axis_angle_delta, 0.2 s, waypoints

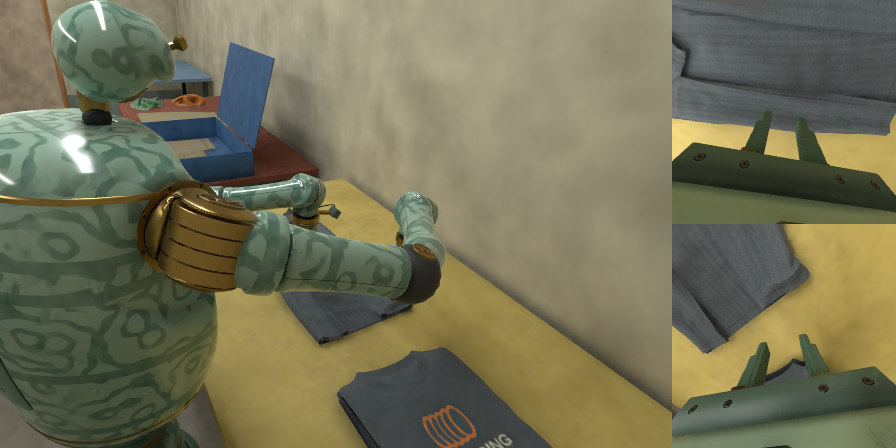R 563 -236 108, -2 2 -100, 77 -64 -3, 42. L 516 37 95, 4 7 -100, -53 -84 -8, 34. Base. Camera -226 -658 726, 70 56 -45, 64 -77 4

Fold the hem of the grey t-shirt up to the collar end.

right position: 0.7 0.7 -0.2; rotation: 0.04 0.04 -1.00 8.6; gripper: 3.9
left position: -1.5 -1.9 0.0; rotation: -0.01 -0.01 1.00 1.8
base: 0.0 0.0 0.0
